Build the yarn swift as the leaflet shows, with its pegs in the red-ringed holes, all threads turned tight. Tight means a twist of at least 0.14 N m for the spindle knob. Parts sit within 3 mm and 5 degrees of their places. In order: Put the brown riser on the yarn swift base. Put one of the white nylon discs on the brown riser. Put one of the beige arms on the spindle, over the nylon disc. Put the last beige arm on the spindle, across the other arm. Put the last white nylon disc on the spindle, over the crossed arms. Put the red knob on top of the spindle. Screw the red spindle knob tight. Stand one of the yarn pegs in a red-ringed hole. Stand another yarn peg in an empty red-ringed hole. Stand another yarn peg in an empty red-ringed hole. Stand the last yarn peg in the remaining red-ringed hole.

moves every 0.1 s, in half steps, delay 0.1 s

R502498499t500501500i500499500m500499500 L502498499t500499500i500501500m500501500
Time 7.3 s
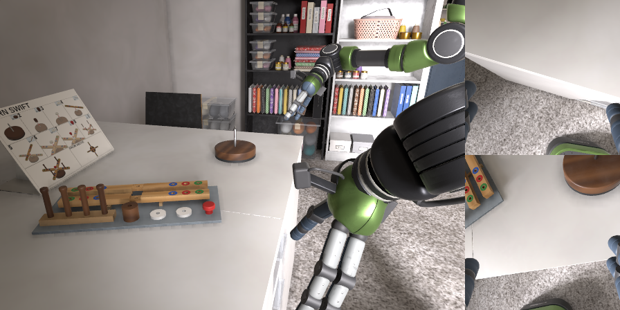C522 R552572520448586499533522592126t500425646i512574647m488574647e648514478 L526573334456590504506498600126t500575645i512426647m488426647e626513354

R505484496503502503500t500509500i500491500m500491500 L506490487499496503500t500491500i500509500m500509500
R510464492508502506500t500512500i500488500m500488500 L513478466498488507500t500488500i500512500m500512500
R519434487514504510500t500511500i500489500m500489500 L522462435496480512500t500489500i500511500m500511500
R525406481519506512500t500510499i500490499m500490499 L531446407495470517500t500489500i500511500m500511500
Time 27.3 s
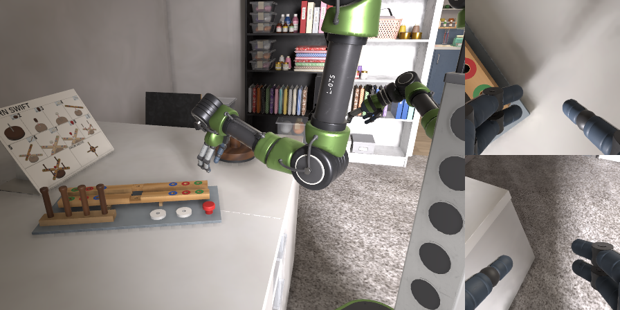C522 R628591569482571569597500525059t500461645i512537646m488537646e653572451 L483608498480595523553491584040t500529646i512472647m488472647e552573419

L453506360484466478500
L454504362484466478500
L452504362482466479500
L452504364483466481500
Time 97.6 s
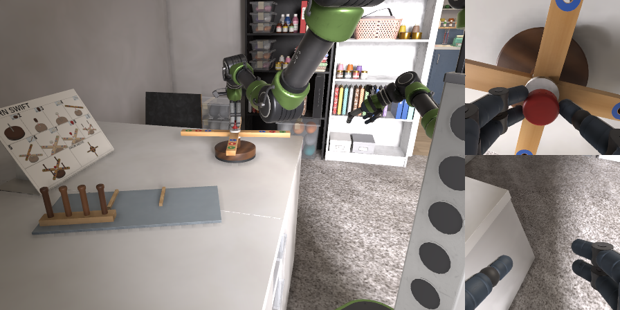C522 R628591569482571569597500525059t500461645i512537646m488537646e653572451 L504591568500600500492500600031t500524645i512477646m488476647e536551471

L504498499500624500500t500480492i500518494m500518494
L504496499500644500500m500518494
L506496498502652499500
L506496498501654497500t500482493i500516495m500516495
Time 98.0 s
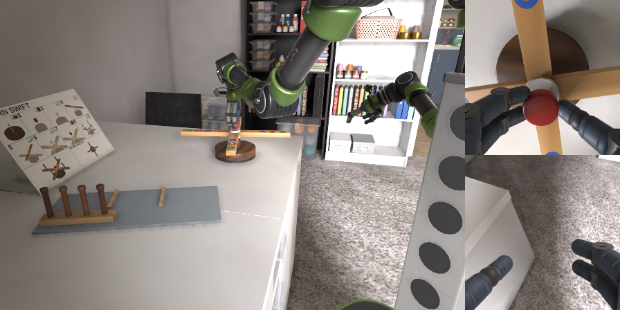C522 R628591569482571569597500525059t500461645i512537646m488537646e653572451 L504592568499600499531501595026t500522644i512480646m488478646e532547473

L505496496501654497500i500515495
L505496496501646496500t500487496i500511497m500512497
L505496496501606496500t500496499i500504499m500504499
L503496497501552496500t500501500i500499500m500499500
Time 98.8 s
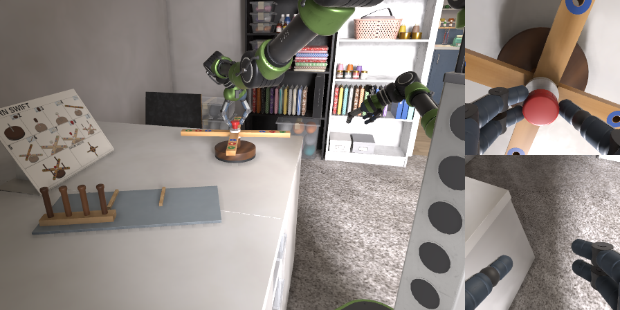C522 R628591569482571569597500525059t500461645i512537646m488537646e653572451 L504592568499600500596501526031t500524644i512477646m488476646e524532485

L499496498502350499500
L501498497504348499500
L502498499504348499500
L500498500504354501500t500502501i500502500m500503500
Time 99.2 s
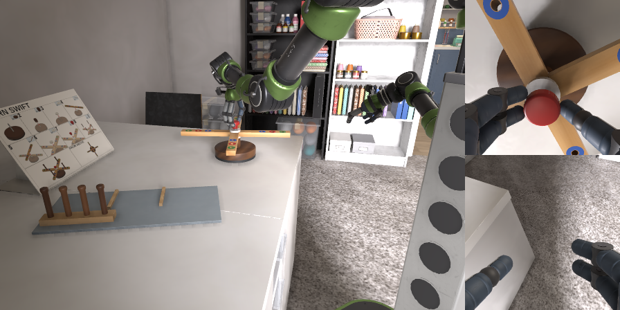C522 R628591569482571569597500525059t500461645i512537646m488537646e653572451 L504591568499600499550502587032t500525644i512477646m488476646e530546475

L500496500504394501500t500494499i500506499m500506499
L501496502504450501500t500482494i500514496m500514496
L503496501502524499500t500471487i500522491m500523491
L504498501500584500500t500473487i500522491m500524490
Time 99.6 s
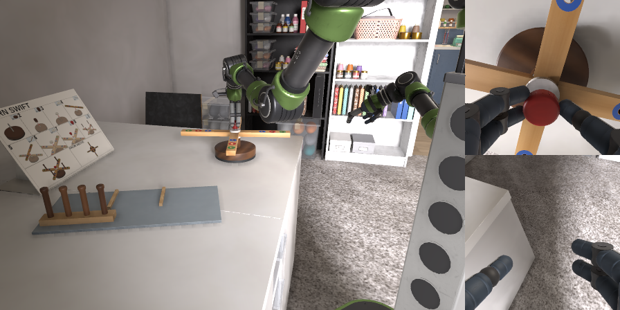C522 R628591569482571569597500525059t500461645i512537646m488537646e653572451 L504592568500600500490500599028t500523644i512479646m488477646e536551471

L504496499500624500500t500478491i500519493m500521492
L506496498500644500500t500485495i500514496m500516495
L506496498502650499500t500484495
L505496496501654497500t500482494i500516495m500518495
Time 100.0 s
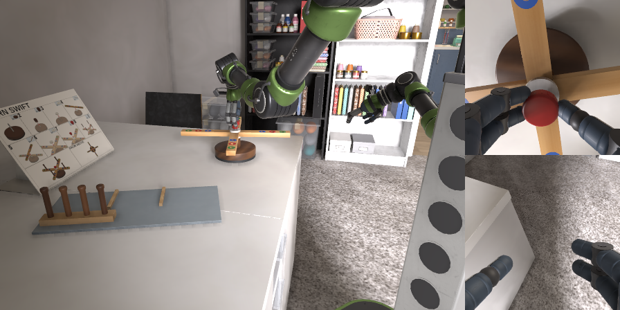C522 R628591569482571569597500525059t500461645i512537646m488537646e653572451 L504592568499600499540502591026t500522644i512480646m488478646e531547474

L505496496501654497500t500480493i500517494m500519494
L505496496501646497500t500485495i500512496m500514496
L505496496501606496500t500495499i500504499m500504499
L505496496501552497500t500501500i500499500m500499500
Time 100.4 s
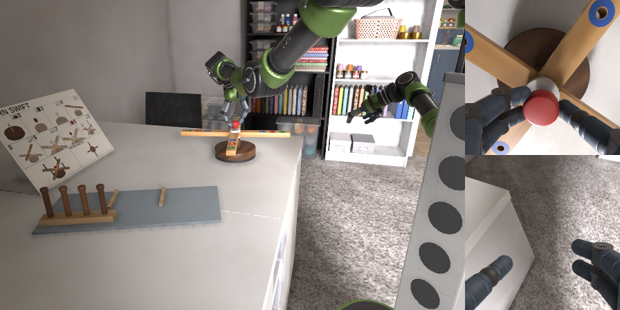C522 R628591569482571569597500525059t500461645i512537646m488537646e653572451 L504592568498600499591502542026t500522644i512480646m488478646e525534484

L503498497501478497500t500502500i500498500m500498500
L501498497500416500500t500502500i500498500m500498500
L499498498500374500500
L499496498502356499500
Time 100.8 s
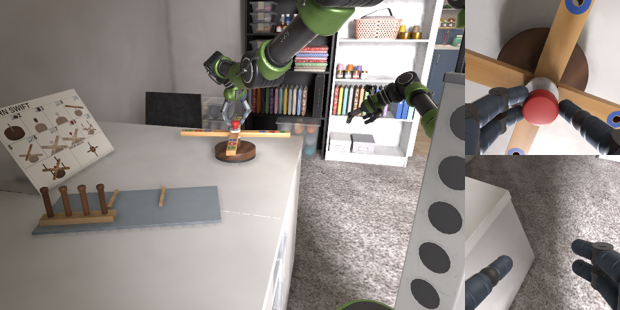C522 R628591569482571569597500525059t500461645i512537646m488537646e653572451 L505592568499600500597501526031t500524644i512477646m488475647e524532485

L499496498504350499500
L499496498504348499500
L500498500504346499500t500500499m500500499
L500498500504354499500t500502501i500502500m500504500
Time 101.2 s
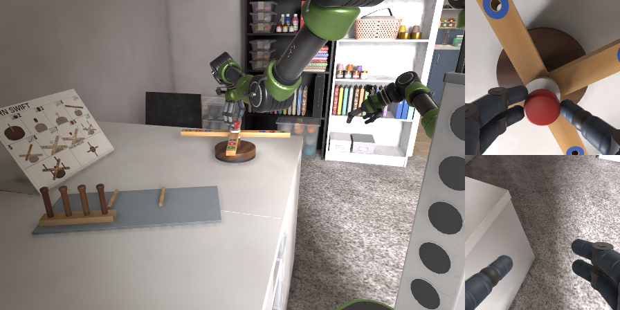C522 R628591569482571569597500525059t500461645i512537646m488537646e653572451 L504592568499600499550501586032t500525644i512477646m488475647e530546474

L500496500504396501500t500494499i500506499m500507499
L503496501504450501500t500482495i500514496m500515496
L503496501503524501500t500471487i500522491m500523491
L504498501500584500500t500477490i500518493m500520492
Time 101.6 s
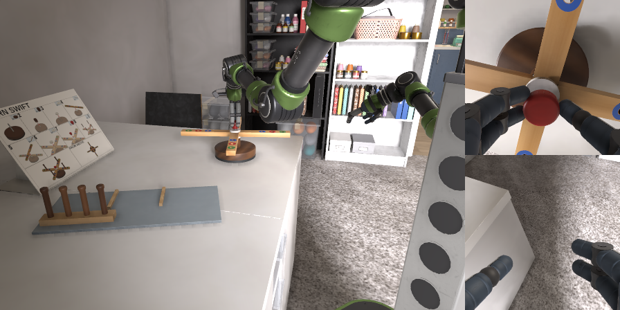C522 R628591569482571569597500525059t500461645i512537646m488537646e653572451 L504592568500600500492500600029t500524644i512479646m488477647e536551471

L504498499500624500500t500480492m500520493
L506496498500644500500t500482494i500517495m500519494
L506496498502650499500t500483494i500516495m500518494
L506496498501654497500i500515495m500517494
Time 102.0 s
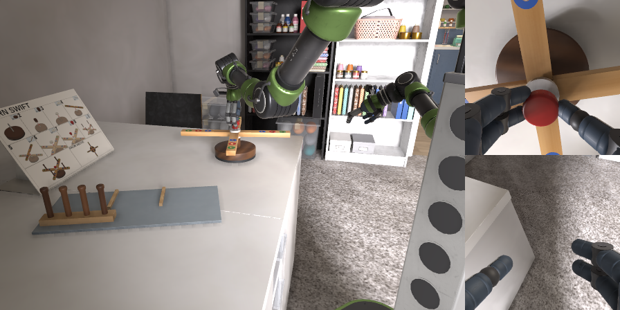C522 R628591569482571569597500525059t500461645i512537646m488537646e653572451 L504592568499600499540501591026t500522644i512480646m488478646e532547474

L505498496501654497500t500484495i500514495m500515495
L505498496501646497500t500486496i500512496m500514496
L506496494501608496500t500487496
L504496494501564496500t500487496i500511496m500513496
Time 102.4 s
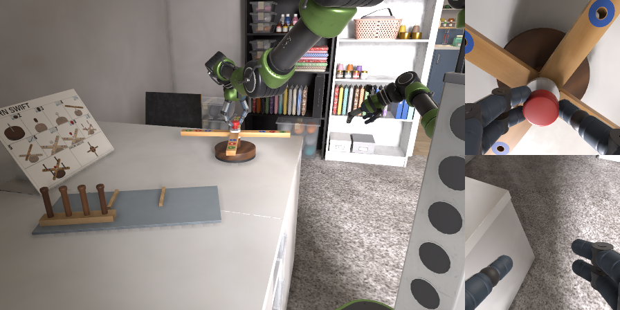C522 R628591569482571569597500525059t500461645i512537646m488537646e653572451 L504592568498600500594502533026t500522644i512480646m488478646e525534483

Lt500488496
Lm500512496
Lt500489497i500511497
hold
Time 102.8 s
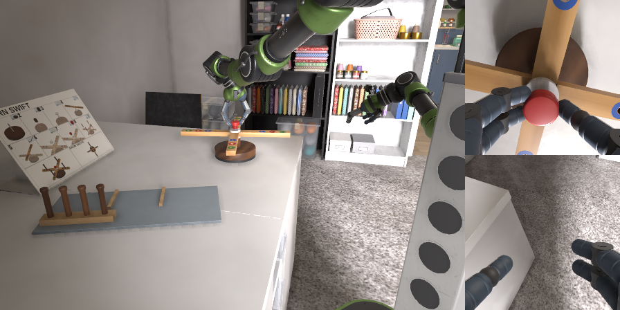C522 R628591569482571569597500525059t500461645i512537646m488537646e653572451 L505592568500600500600500506026t500522644i512480646m488478647e523526488

Lt500492498i500508498m500509498
L503498497500496500500t500497499i500503499m500503499
L503498497501486502500t500501500i500499500m500499500
L501498497501448502500t500502500i500498500m500498500
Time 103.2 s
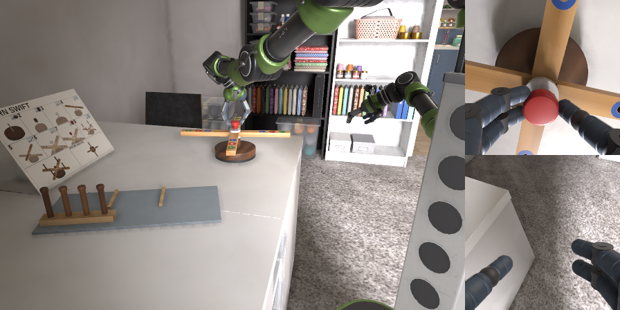C522 R628591569482571569597500525059t500461645i512537646m488537646e653572451 L505591568500600500600500506028t500523645i512479647m488477647e523526488

L501498497501406502500t500503500i500498500m500498500
L499498498500370500500
L499498498502354499500
L500498500502348499500t500499500
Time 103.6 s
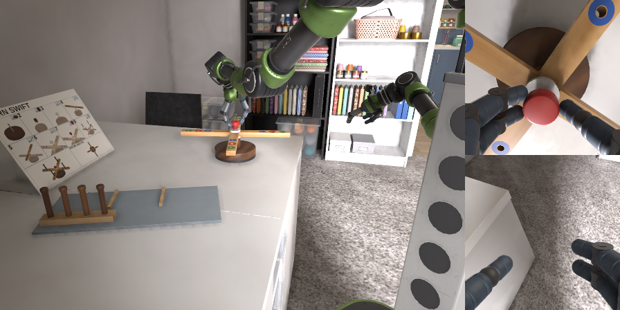C522 R628591569482571569597500525059t500461645i512537646m488537646e653572451 L504592568499600499586501551033t500526645i512477647m488475647e526536482

L500498500504346499500
L500496500504346499500
L500496500504354501500t500501501i500502500m500504500
L500496500504396501500t500494499i500507498m500507498
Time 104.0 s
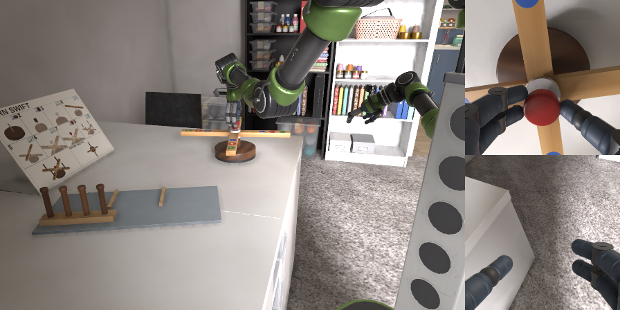C522 R628591569482571569597500525059t500461645i512537646m488537646e653572451 L504592568500600498521502598033t500525645i512477647m488474647e532548473

L503496501504450501500t500482494i500515495m500516495
L502498499502524499500t500475489i500520492m500520492
L504498499500584500500t500479491i500518493m500518493
L504496499500624500500t500481493i500517494m500518494
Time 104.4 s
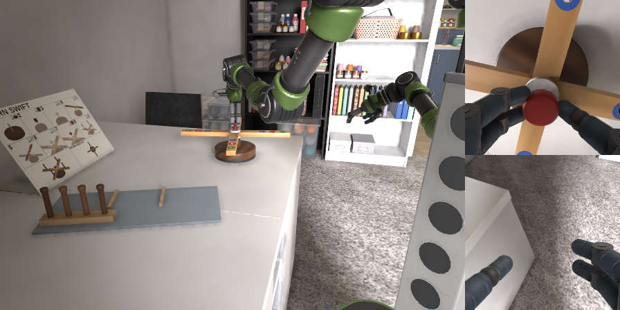C522 R628591569482571569597500525059t500461645i512537646m488537646e653572451 L504592568500600500498500600026t500522644i512480646m488478646e536551471

L504496499502644499500t500482494m500517495
L506496498502650499500i500516495m500516495
L506496498501654497500t500483494i500515495
L505496496501654497500m500515495
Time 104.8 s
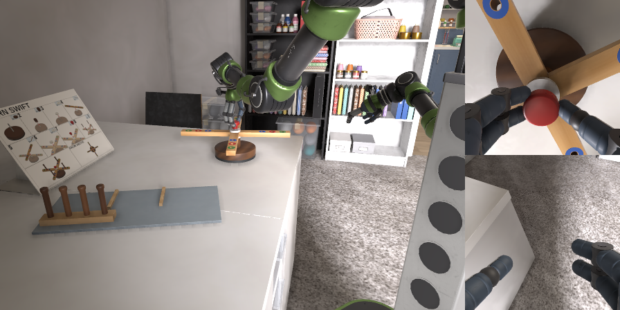C522 R628591569482571569597500525059t500461645i512537646m488537646e653572451 L504592568499600499566502575026t500522644i512480646m488478646e530545475

L505496496501646497500t500487496i500511497m500511497
L505496496501606496500t500496499i500504499m500504499
L505496496501552497500t500501500i500499500m500499500
L503496497501478497500t500502500i500498500m500498500
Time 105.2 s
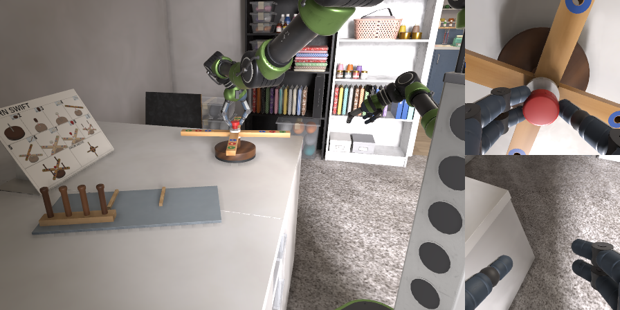C522 R628591569482571569597500525059t500461645i512537646m488537646e653572451 L505592568499600500599501514027t500523644i512479646m488478646e524530486

L501498497500416500500t500502500i500498500m500498500
L499498498500374500500t500502500
L499498498502356499500
L500496500502350499500
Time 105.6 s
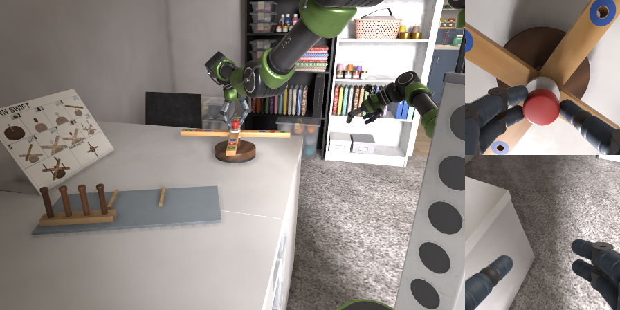C522 R628591569482571569597500525059t500461645i512537646m488537646e653572451 L504592568499600499586501551032t500525644i512477646m488475647e526536482

L500496500504348499500
L500496500504346499500
L500496500504354501500t500498501i500502500m500504500
L500496500504396501500t500497501
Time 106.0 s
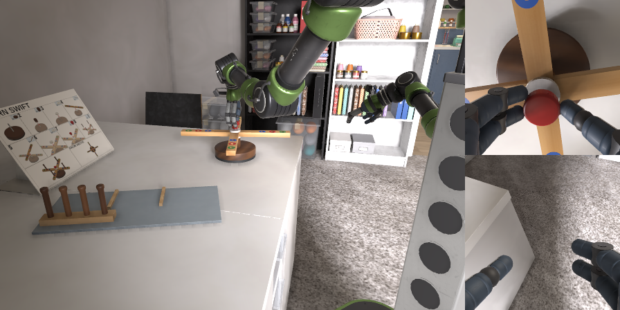C522 R628591569482571569597500525059t500461645i512537646m488537646e653572451 L504592568500600498522502598033t500526645i512477646m488475647e532548473

L503496501504450501500t500497501m500503500
L502498499502522499500t500490497i500508498m500508498
L504500499500584500500t500480491i500517494m500518493
L504500499500624500500t500480491i500518493m500518493
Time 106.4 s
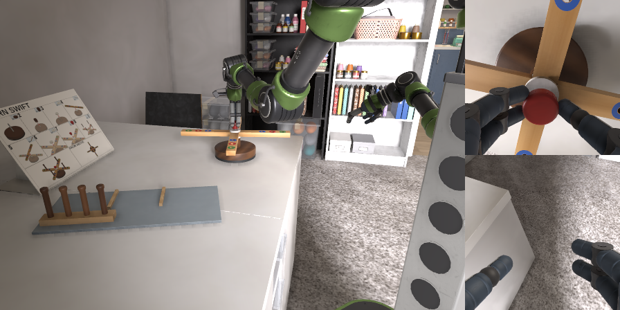C522 R628591569482571569597500525059t500461645i512537646m488537646e653572451 L504592568500600500498500600028t500522645i512479646m488477647e536551471

L504498499500644500500t500487495i500512496m500512496
L506498498502650499500t500490496i500509497m500509497
L506496498501654497500t500492497i500507498m500508498
L506498498501654497500t500490497i500508498
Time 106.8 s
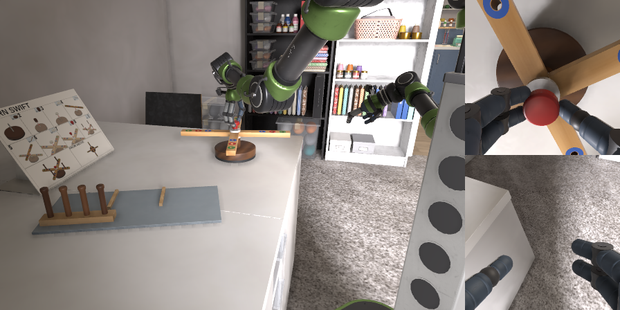C522 R628591569482571569597500525059t500461645i512537646m488537646e653572451 L504592568498600499566502575027t500523644i512480646m488478646e530545475

L505496496501646497500t500491497i500507498
L505496496501606496500t500497499i500503499m500503499
L505496496501552496500t500501500i500499500m500499500
L503496497501478497500t500502500i500498500m500498500
